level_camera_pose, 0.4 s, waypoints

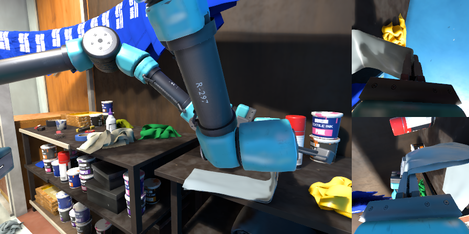R 233 123 455, 44 17 88, -8 99 -15, 3. L 275 124 539, 86 35 -37, 33 -94 -13, 3. Camera 999, 0 14 99, 100 2 0
R558531364544517588492599485003 L569531385586535463533406487003

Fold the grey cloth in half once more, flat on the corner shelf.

R551528366546517587492599485000 L562528386585535461533406487000
